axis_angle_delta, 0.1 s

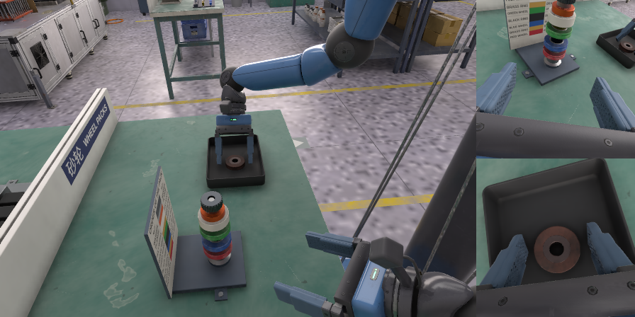R 344 -402 24, 33 56 -76, 86 -50 1, 75. L 444 -8 130, 40 -85 -35, -90 -43 0, 93. Camera 634 171 531, -36 -70 -62, -87 49 -4

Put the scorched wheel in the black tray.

right position: 0.0 0.0 0.5; rotation: -0.45 -0.77 -0.45 0.1
left position: 0.0 0.0 0.0; rotation: -0.87 -0.49 0.07 0.1
